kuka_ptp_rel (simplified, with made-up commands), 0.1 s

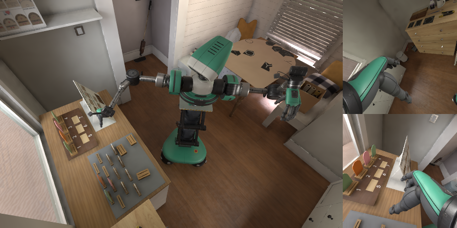R joints 56 97 -58 85 56 -101 141, 292 -731 264, 19 -29 -94, -85 -53 -1, 62, tips 15 -6 124, 15 99 125, 6 44 74, -10 40 66, -21 39 59. L joints 123 76 -59 100 93 -115 23, 343 392 591, 0 0 -100, -100 0 0, 96, tips 15 12 123, 21 -106 124, 4 -106 125, -13 -107 122, -28 -104 102. Torso joints 342. Base. Camera 957 -228 1268, -61 2 -79, -6 100 6

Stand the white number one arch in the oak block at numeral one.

R: PTP_REL {A1 -0.77, A2 -2.37, A3 -0.44, A4 -0.22, A5 -0.95, A6 0.53, A7 1.56}
R: GRIP(62.8)
